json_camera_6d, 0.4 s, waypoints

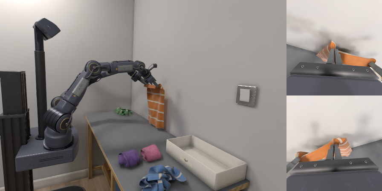R 104 -77 1256, 60 56 58, 31 51 -81, 3. L 18 -105 1427, 75 60 29, 51 -23 -83, 2. Base. Camera 1231, 4 -99 -14
{"right": {"position": [0.104, -0.077, 1.256], "rotation": [0.741, -0.658, -0.130, 0.309, 0.507, -0.805], "gripper": 0.003}, "left": {"position": [0.018, -0.105, 1.427], "rotation": [0.432, -0.767, 0.474, 0.506, -0.229, -0.831], "gripper": 0.002}, "base": [0.000, 0.000, 0.000]}

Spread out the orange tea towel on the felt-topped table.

{"right": {"position": [0.095, -0.047, 1.256], "rotation": [0.754, -0.647, -0.119, 0.303, 0.502, -0.810], "gripper": 0.003}, "left": {"position": [0.009, -0.076, 1.429], "rotation": [0.445, -0.755, 0.481, 0.514, -0.224, -0.828], "gripper": 0.002}, "base": [0.000, 0.000, 0.000]}
